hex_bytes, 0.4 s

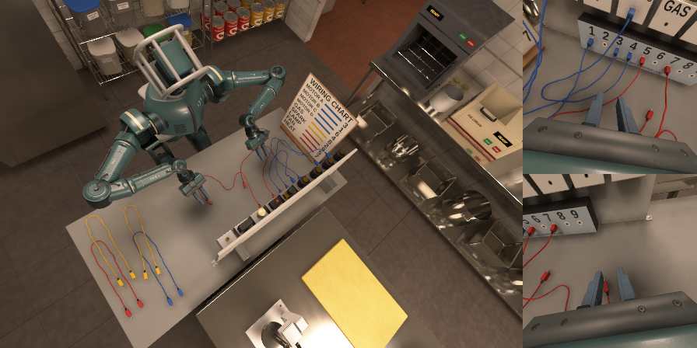R -50 1157 366, 56 68 -47, -64 0 -77, 24. L 231 1136 609, 53 68 -50, -69 0 -73, 24. Base. Camera 1267, 17 90 40, 98 -19 0

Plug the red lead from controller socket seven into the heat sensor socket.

5F66D994D90780C729C83800800800800800800C86800800800
